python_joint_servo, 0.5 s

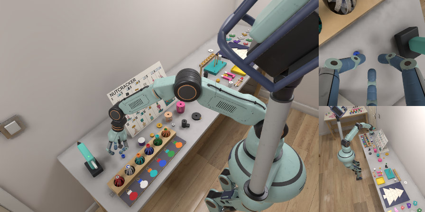R joints -31 51 66 15 46 -6, 539 403 73, 3 31 -95, 89 43 16, 28, tips 0 -23 146, 19 11 145, -19 11 145. Torso joints 282. Base. Camera -56 686 970, 49 -53 -70, -77 -63 -6
arm.servo_j([-0.535, 0.898, 1.160, 0.260, 0.805, -0.109])
arm.gripper.move(0.028)
arm.move_thumb(0.000, -0.023, 0.146)
arm.move_index(0.019, 0.011, 0.145)
arm.move_middle(-0.019, 0.011, 0.145)
torso.move(0.282)
base.move(0.000, 0.000, 0.000)

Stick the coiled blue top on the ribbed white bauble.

arm.servo_j([-0.612, 0.992, 0.985, -0.076, 1.060, 0.154])
arm.gripper.move(0.032)
arm.move_thumb(0.000, -0.024, 0.147)
arm.move_index(0.021, 0.012, 0.147)
arm.move_middle(-0.021, 0.012, 0.147)
